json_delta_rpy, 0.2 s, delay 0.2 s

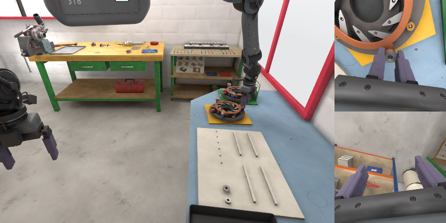R 307 -243 259, 0 0 -100, 0 100 0, 94. L -28 723 82, 0 0 -100, -53 85 0, 23. Base. Camera 753 -5 613, -82 25 -52, 30 95 -1

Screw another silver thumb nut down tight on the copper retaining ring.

{"left": {"position": {"x": -0.4, "y": -0.4, "z": -0.3}, "rotation": {"roll": -0.1, "pitch": 0.1, "yaw": -7.0}, "grip": 0.01}}
